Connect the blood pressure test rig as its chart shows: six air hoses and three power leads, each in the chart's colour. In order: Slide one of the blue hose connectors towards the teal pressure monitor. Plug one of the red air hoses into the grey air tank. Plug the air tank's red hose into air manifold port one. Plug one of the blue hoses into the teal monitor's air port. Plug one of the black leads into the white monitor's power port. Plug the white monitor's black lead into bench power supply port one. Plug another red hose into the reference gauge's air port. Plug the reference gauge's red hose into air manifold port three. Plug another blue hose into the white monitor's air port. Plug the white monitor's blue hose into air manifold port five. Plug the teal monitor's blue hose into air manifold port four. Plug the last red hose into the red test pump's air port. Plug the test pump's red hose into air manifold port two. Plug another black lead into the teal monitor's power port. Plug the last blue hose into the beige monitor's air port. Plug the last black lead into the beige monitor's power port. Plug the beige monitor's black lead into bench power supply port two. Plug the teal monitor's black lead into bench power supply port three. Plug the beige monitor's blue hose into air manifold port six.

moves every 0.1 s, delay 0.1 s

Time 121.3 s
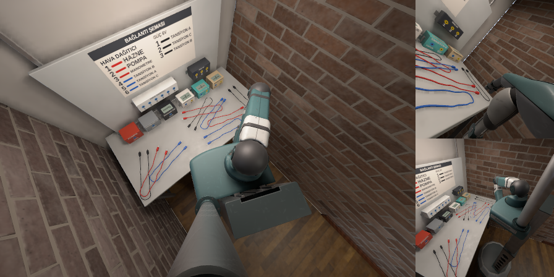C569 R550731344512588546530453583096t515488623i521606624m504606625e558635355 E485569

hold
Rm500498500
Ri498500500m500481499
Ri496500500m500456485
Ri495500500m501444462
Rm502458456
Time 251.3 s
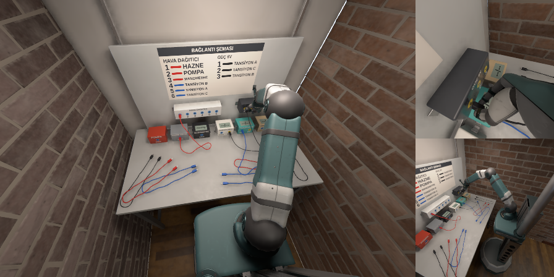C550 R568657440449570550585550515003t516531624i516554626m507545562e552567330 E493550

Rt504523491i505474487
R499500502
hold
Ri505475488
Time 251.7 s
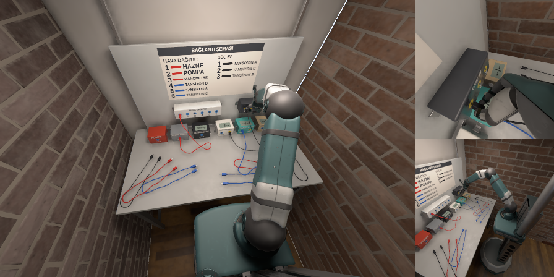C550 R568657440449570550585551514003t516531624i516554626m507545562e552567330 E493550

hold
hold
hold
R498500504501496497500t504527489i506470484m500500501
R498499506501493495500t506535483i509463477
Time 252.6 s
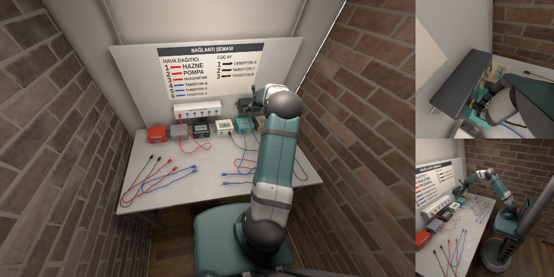C550 R567657442449572547586548521002t516533623i516554626m507545563e552568332 E493550

R494499509t503535483
R493499509
R493500509
hold
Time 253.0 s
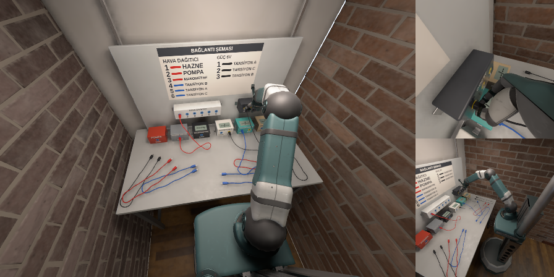C550 R567657443449572547585548520002t514534623i516556626m507545563e552569333 E493550

R496501506
R498502503
R499502501501499499500
R500502500
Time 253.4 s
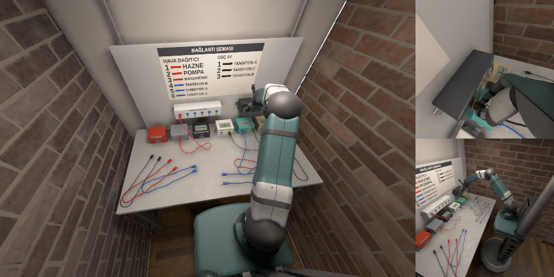C550 R568657442449572547586547521002t515533623i516555626m507545563e552568332 E493550

R501502500
hold
R500501500500500500500
hold
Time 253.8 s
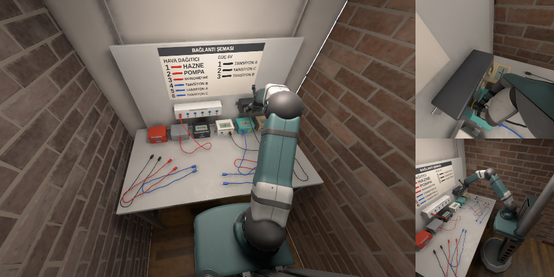C550 R568657442449572547586547521002t515533623i516555626m507545563e553568331 E493550

R499501501t503527488i507469483
Rt501510497i502489496
Rt500499500i500501500
Rt500497500i500503500
Rt500496500i499505500
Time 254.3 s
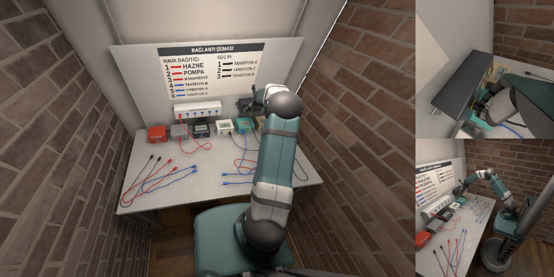C550 R568657442449572547586547521005t515531623i516556626m507545563e553568331 E493550

Rt500484500i499520498m500498503
Rt500470500i499530499m500499504
Rt500475500i500527499m500499508
Rt500488500i500515500
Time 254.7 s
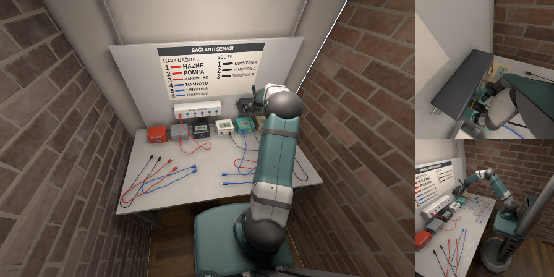C550 R568658442449572547586547521036t515510624i515579625m507544566e553568331 E493550

Rt500499500m499500506
hold
Rm500500502
R501499498t500501500m500500501
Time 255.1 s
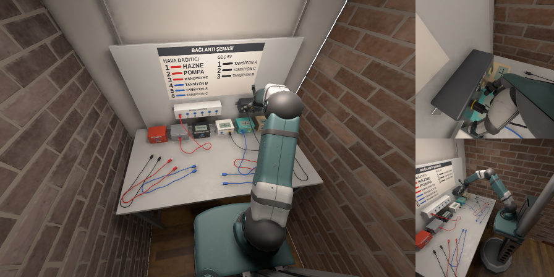C550 R568658442449572547586547521047t515504624i515589625m506543573e553568331 E493550

R505494492500501500500
R509488482500502500500
R513487466500504500500
R513489453500504500500
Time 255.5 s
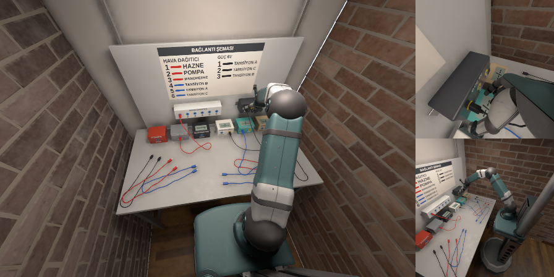C550 R571654437450572548586547519046t515505624i515589625m506543574e553562325 E493550

R505494446500500498500
R492500445499495496500
R473505454499487493500
R457507464499479490500
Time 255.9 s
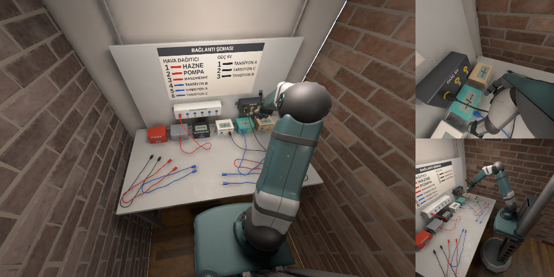C550 R570653414452574548588543522046t515505624i515589625m506543574e550550311 E493550

R447508473499473488500
R443508480499470487500
R440508484500468486500
R437507486500466486500
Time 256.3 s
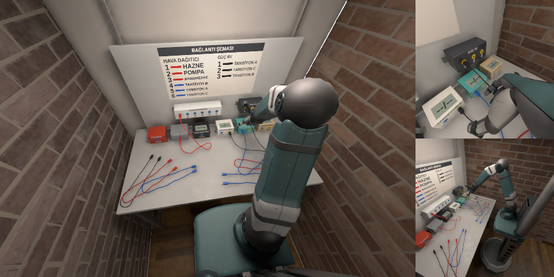C550 R549656403451583527578528556046t515505624i515588625m506543574e543546305 E493550

R436505488501465485500
R435504490502465485500
R434503490503465486500
R433503490504465486500
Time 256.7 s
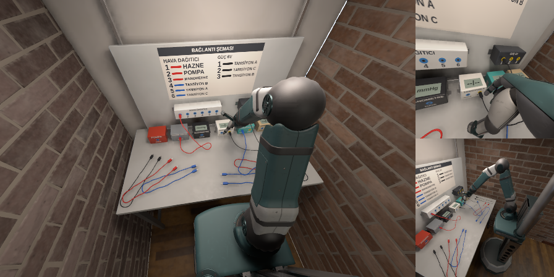C550 R524659397463593507545512589046t515505624i515588625m506543574e535545304 E493550

R433503490505465486500
R433503489506465486500
R433504487507465486500
R434506485507465486500
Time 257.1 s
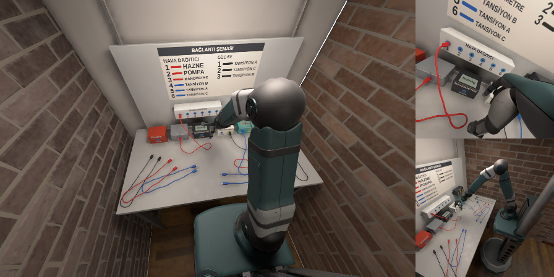C550 R498660392483598500496500600046t515505624i515588625m506543574e527546304 E493550

R434508483508465486500
R434509481509466487500
R436512478510466487500
R437515476511466488500
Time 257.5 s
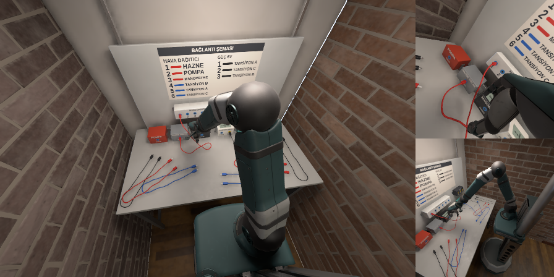C550 R473664385502600508447494585046t515505624i515588625m506543574e517549305 E493550

R439518475511468488500
R442523475511469489500
R446531477511472490500
R452538480510475492500
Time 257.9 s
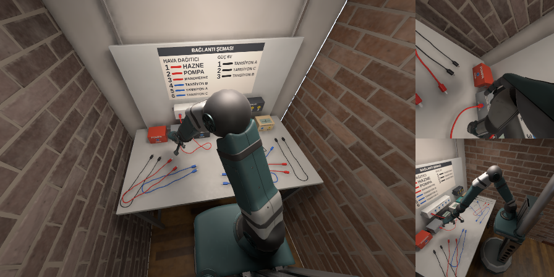C550 R450672377512595528414496550046t515505624i515588625m506543574e504556308 E493550

R464542488508482494500
R476541495505489497500
R487533500503495499500
R494523501
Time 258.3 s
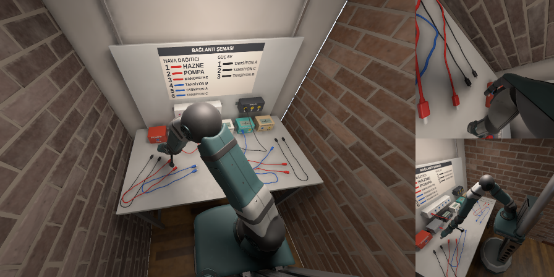C550 R437689374512591540404500529046t515505624i515588625m506543574e493567313 E493550

R498511500
R499503499500500500500
hold
hold
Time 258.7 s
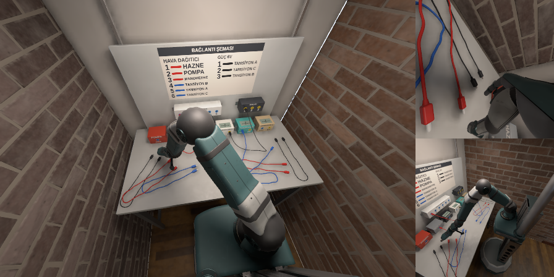C550 R436693374512591541404500528046t515505624i515588625m506543574e491569314 E493550

R499504496500499500500t500506500i500495500
R498508491
R498515489499498500500t500506500i500495500
R498519489t500505500i500495500
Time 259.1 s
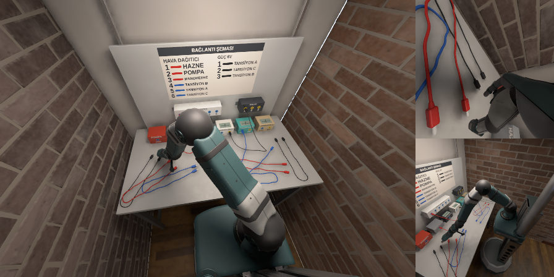C550 R435697371511591541404500527038t515510624i515584625m506543574e489571315 E493550

R499519493500499500500i500495500
R499516496500499500500t500504500i500495500
R499511498t500503500i500495500
R500507499t500504500i500495500
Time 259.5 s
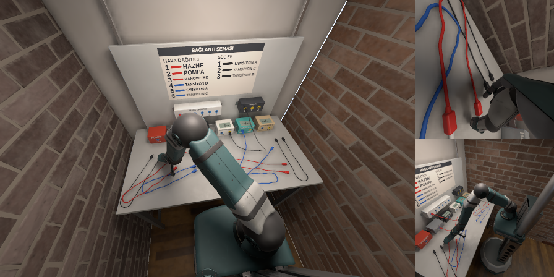C550 R435704369511591541403500526031t515515624i515578625m506543574e487576316 E493550

Ri500495500
Rt500504500i500495500
Ri500495500
Rt500504500i500494500
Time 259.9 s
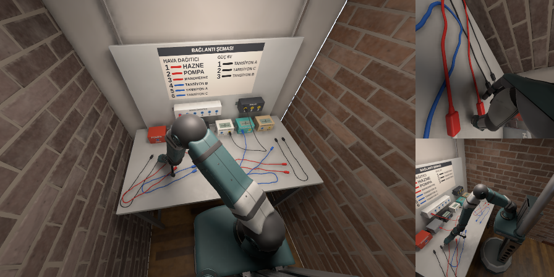C550 R435704369511591541403500526025t515519624i515573626m506543574e486576316 E493550

Ri500494500
Rt500504501i500494500
R500501500i500494500
Rt500504500i500493499
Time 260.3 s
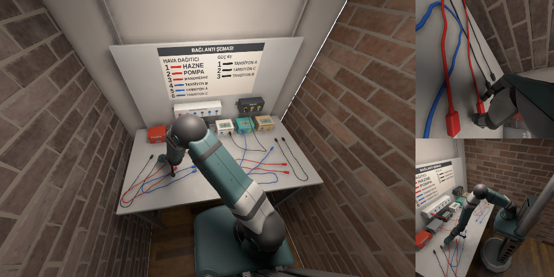C550 R435704369511591541403500526018t515522625i515567626m506543574e486576316 E493550

Rt500506500i500493500
Rt501507500i501494500
Rt501506500i501495500
Rt500506500i501493500
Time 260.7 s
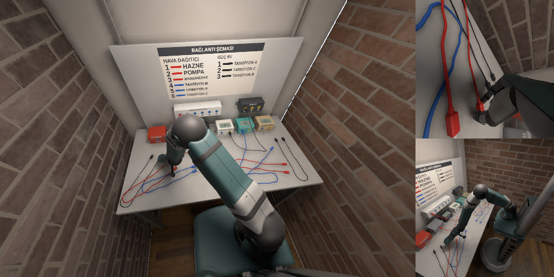C550 R435704369511591541403500525009t515528625i515561626m506543574e486576316 E493550

Rt500506500i501493500
R501502500t500506499i501492499
Ri501492497
Rt501512496i502485494m500500498
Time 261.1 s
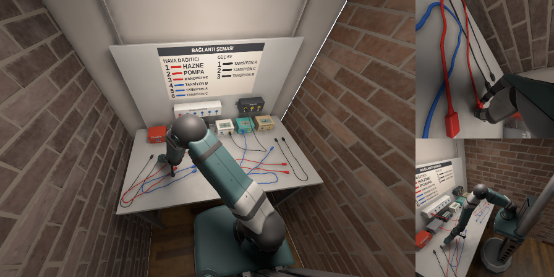C550 R435704369510591541403500526004t515531625i516558627m506543574e486576316 E493550

Rt502519493i504479491m500500497
Rt503521492i504480491m500500497
Rt503521492i504479491m500500497
Rt504520493m500500497
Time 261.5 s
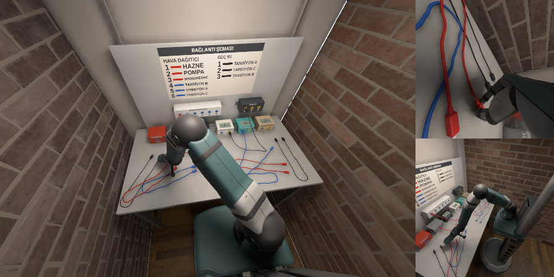C550 R435704369510591541403500526002t514533624i517556625m506543571e486576316 E493550

R501501500m500500497
R501495501i504480492m500500497
R501487501500500499500
R502477503500499498500t504515496i502486495m500500497
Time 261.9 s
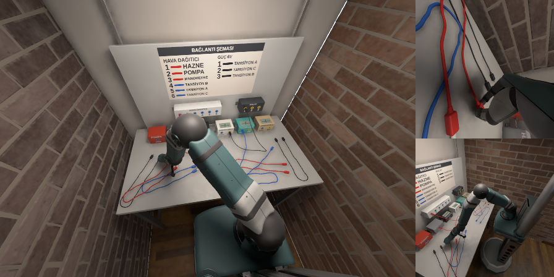C550 R435702369511591541403500525002t514532624i516556626m506544567e487574315 E493550

R505469504501499497500t504510497i501491497m500500497
R511462507501498496500
R517458508501497493500m500501498
R524457509501495490500t503512497i502490496m500501498
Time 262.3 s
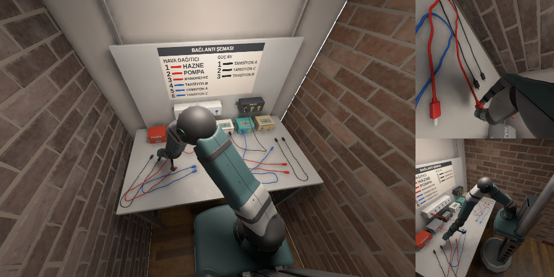C550 R440687371516589542403506522003t515532624i516556626m506544564e495563311 E493550

R529457510501494489500t503514496i502488495
R535461510501493487500t503516495i503486494
R541466510500492486500t503518495i503484494
R547474510500491485500t503520493i503482493
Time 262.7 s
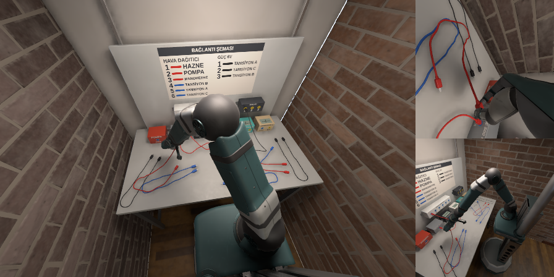C550 R454670375527585546404524512003t516532624i517556625m506545563e506552305 E493550

R550483510499490484500t503521493i503480492
R552495513498490484500
R552506517497490484500
R548517523496490486500
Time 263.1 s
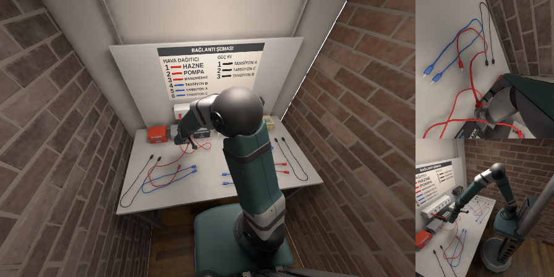C550 R475667380538579549411545497003t516533624i516556626m506545563e514549305 E493550

R543525527495491488500
R536533530495493490500
R527538531496494492500
R515542530497494494500
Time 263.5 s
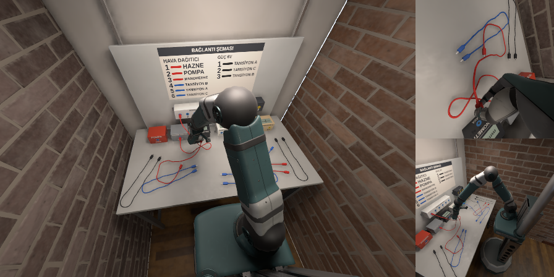C550 R490680391544576548419557484003t516533624i516556626m506545563e514559318 E493550

R505543529498495496500
R497537527
R494527524
R494516518t502521493i504478491
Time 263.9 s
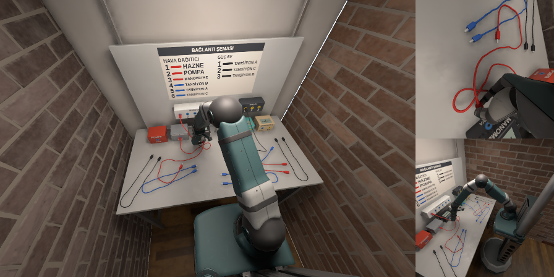C550 R490695403545575548422560479003t516533624i516556626m506545563e511573331 E493550

R496508513
R498503507t501518494i503481492
R499501502t501513496i502487495
Rt501511497i502489496
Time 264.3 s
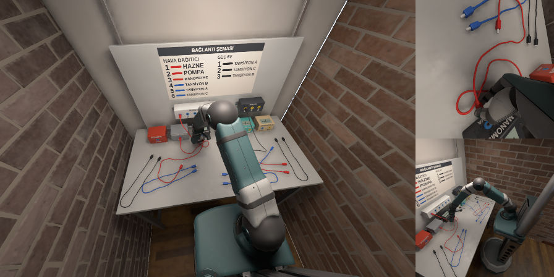C550 R489697407545575549422560479003t515532624i516556626m506545563e510577333 E493550

hold
hold
hold
hold
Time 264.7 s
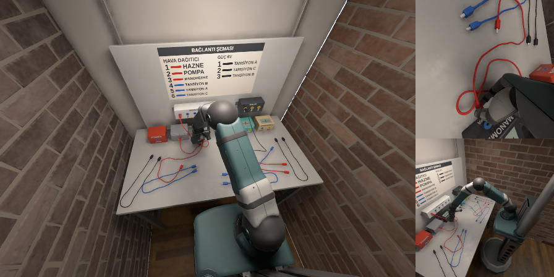C550 R489697407544575549422559480004t515532625i516556626m506545563e510577333 E493550

hold
hold
hold
hold
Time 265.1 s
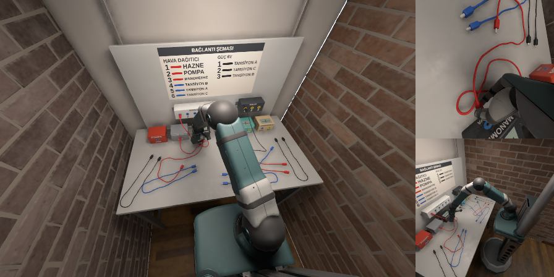C550 R489697407544575549422559480004t515532625i516556626m506545563e510577333 E493550

hold
hold
hold
R499500502
R498500505
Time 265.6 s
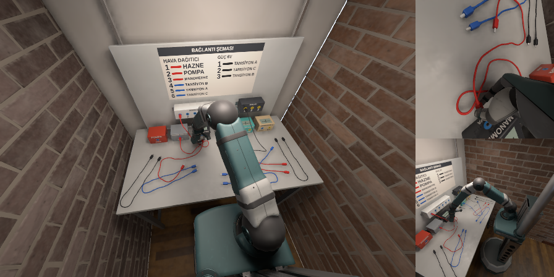C550 R489697407544575549422559480004t515532625i516556626m506545563e510577333 E493550

R498499507
R498499507
R498500507
R498500507
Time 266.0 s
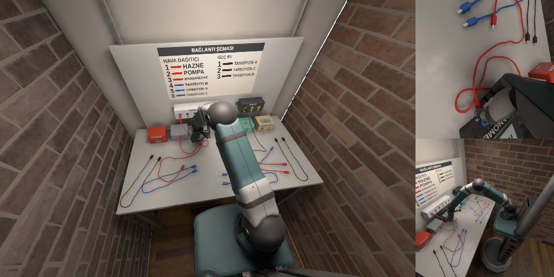C550 R488697410544575549422559480004t515532625i516556626m506545563e510579334 E493550

R499499505
R500499504
R500500502
R500501502499499499500
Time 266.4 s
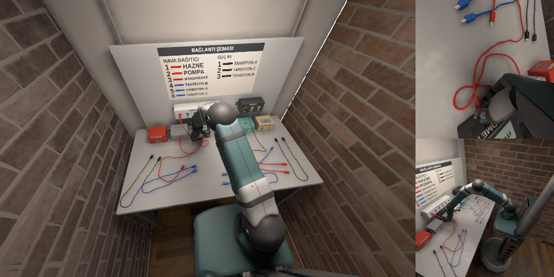C550 R487697412545575549422560480004t515532625i516556626m506545563e510580335 E493550

R501500502498496498500
R502499503498494497500
R502499503501492498500
R502499503505491499500t501513496i502486495
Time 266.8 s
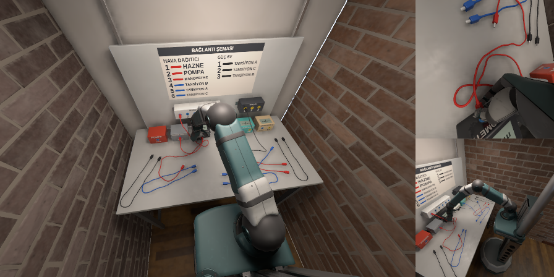C550 R488697413543574551426562472004t515532625i516556626m506545563e510581335 E493550

R502499502507492500500t501515495i503484494
R502500502508493501500t501517495i503482494
Rt501519494i503481492
Rt501521493i503478491
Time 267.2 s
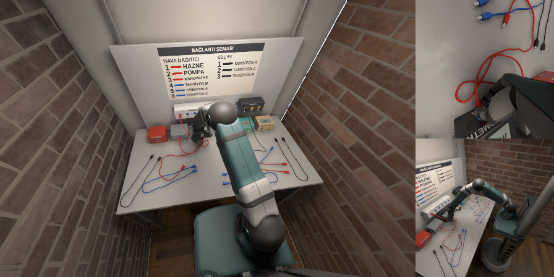C550 R488697413537569562429564471002t516533624i516556626m506545563e511578334 E493550

R500500502501499500500t501522492i504477490
hold
hold
hold
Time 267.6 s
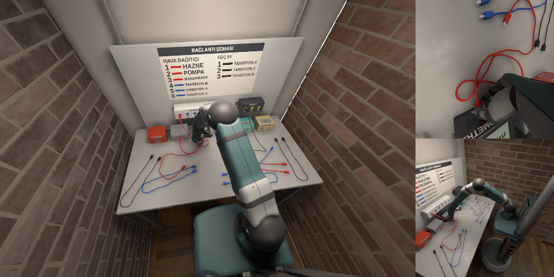C550 R488696413537569563429564471001t517534624i518555626m506545563e511578334 E493550

hold
hold
hold
hold
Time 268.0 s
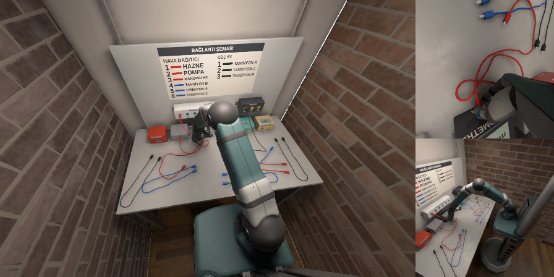C550 R488696414537569563429564471000t518535624i518555626m506545563e511578334 E493550

hold
hold
hold
hold
hold
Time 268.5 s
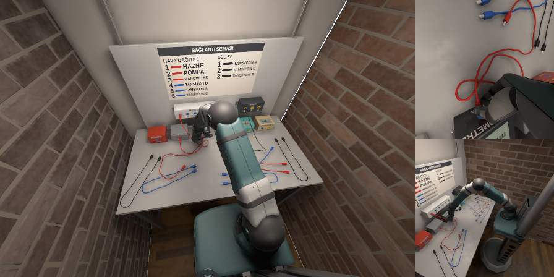C550 R488696414537569563429564471000t518535624i518555626m506545563e511578334 E493550

hold
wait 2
R500500505500504502500
R499499509501507503500t500529487i504469483
R499498510t502536481i506462476
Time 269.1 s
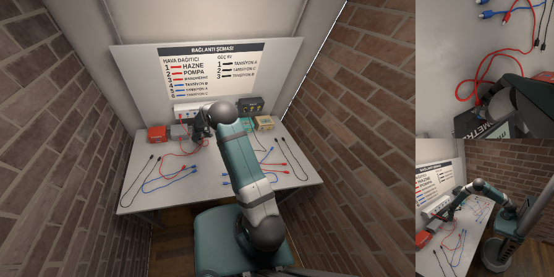C550 R488696414538569561427563474000t519536624i518555626m506545563e511579335 E493550

R501499509t502537481i507461475
R501498509
R502498510t501536481i508460475
R501498510t502537480
